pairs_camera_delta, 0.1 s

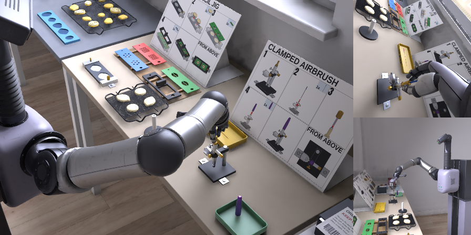R 109 53 1306, 1 80 60, 30 -57 76, 16, tips 12 25 105, 20 53 105, 6 53 105, -8 34 55. Base. Camera 972, -1 -80 -61

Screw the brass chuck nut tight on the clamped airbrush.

position x=+1 y=+1 z=-2 rotation rx=+0.3 ry=-24.2 rz=-18.3 grip=+1 thumb thumb_x=+0 thumb_y=-1 thumb_z=+0 middle middle_x=+0 middle_y=+1 middle_z=+1 ring ring_x=+0 ring_y=+0 ring_z=+0
